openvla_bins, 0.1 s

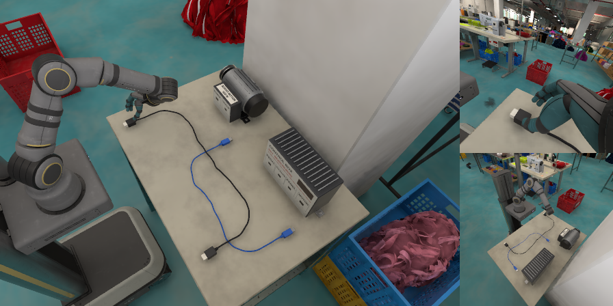R -348 -142 1118, -46 70 55, -55 -71 44, 36, tips 13 17 104, 18 64 105, 3 66 105. Base. Camera 925, 3 -54 -84

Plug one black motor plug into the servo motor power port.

126 132 131 128 128 128 113 127 119 129 128 134 129 128 130 129 128 128 128
